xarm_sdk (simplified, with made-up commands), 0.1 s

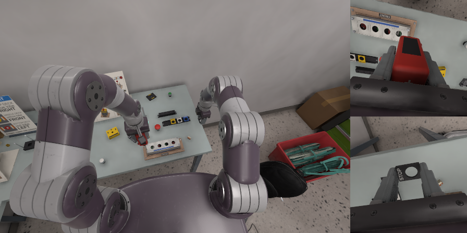R 521 -239 88, 1 0 -100, -99 -11 -1, 41. L 361 110 242, 0 0 -100, -13 99 0, 46. Base. Camera 14 -9 891, 56 -7 -82, -12 -99 0
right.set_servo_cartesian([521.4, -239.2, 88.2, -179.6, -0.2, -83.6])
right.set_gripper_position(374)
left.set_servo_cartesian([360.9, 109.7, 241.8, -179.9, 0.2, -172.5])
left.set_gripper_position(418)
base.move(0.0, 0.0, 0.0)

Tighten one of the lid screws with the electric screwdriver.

right.set_servo_cartesian([521.6, -239.3, 88.0, -179.6, -0.2, -83.6])
right.set_gripper_position(283)
left.set_servo_cartesian([361.0, 108.5, 234.0, -179.9, 0.1, -172.5])
left.set_gripper_position(327)
base.move(0.0, -0.2, 0.0)
